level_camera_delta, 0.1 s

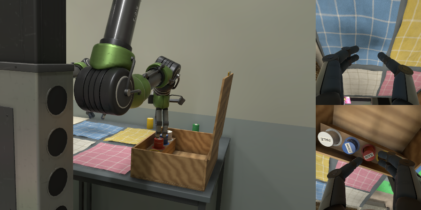R 19 276 997, 0 100 0, 15 0 -99, 36, tips 0 -23 145, 12 31 146, -12 30 147. L -278 312 1357, 0 100 0, 93 0 -37, 44, tips 0 31 146, 12 -30 147, -12 -30 147. Base. Camera 1200, 1 18 98, 100 -5 0

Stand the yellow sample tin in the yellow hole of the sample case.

R501496502500499500502t500496500i500500500m500500500 L500500500500500500501i500499500m500499500 B500500500
